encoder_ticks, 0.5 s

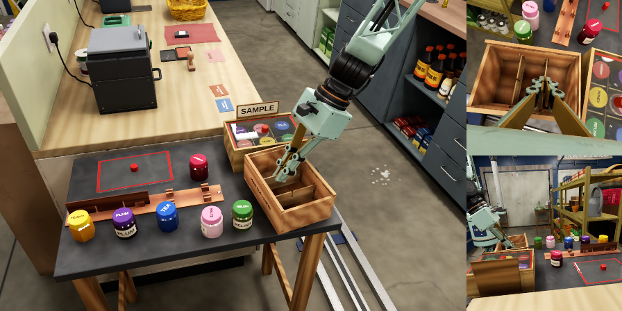R joints -23 48 109 62 31 -133, 691 441 56, -7 46 -88, 99 15 0, 2. Torso joints 164. Base. Camera 7 737 740, 75 -17 -64, -22 -98 0
1791,2599,3283,2754,2400,540,2,164,0,0,2048

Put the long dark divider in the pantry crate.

1791,2599,3283,2755,2400,539,13,164,0,0,2048
